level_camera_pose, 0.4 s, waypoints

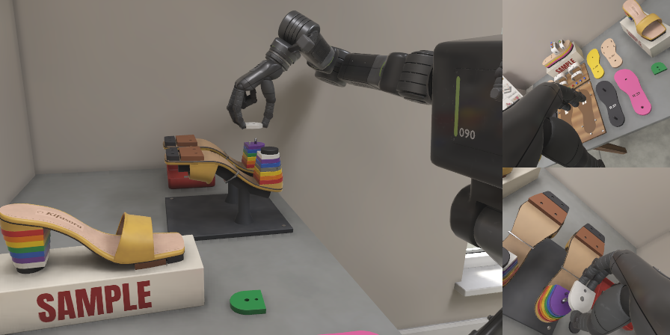R 5 154 937, 0 100 0, -98 0 -21, 36, tips 15 20 125, 24 71 125, 6 70 125, -10 42 56, -22 41 51. L 272 28 382, 0 100 0, 94 0 33, 96, tips 15 12 123, 21 -106 124, 4 -106 125, -13 -107 122, -28 -104 102. Base. Camera 343, 0 27 96, 100 -1 0
R501538484500600500402500479036t500500500i500500500m500500500r500500500l500500500 L568507345500600500594500533096t500500500i500500500m500500500r500500500l500500500 B500500500

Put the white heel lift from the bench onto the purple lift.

R502542481500600500402500478021t499512498i500495499m500494499r500501500l500501500 L568507346
